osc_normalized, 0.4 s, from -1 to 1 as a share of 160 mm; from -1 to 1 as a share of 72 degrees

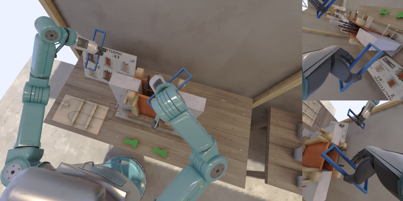R 522 -135 645, 40 -34 -85, 54 84 -8, 45, tips 14 15 124, 20 74 125, 4 75 125. L 618 251 574, 48 21 -85, -16 98 15, 45, tips 15 -17 124, 21 -76 126, 4 -77 125. Base. Camera 254 -164 1203, 34 11 -93, 37 -93 2

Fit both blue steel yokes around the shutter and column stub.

[0.000, 0.000, 0.000, 0.000, 0.000, 0.000, 0.39, 0.000, 0.000, 0.000, 0.000, 0.000, 0.000, 0.000, 0.000, 0.000, 0.000, 0.000, 0.000, 0.000, 0.000, 0.000, 0.38, 0.000, 0.000, 0.000, 0.000, 0.000, 0.000, 0.000, 0.000, 0.000, 0.115, -0.492, 0.039]
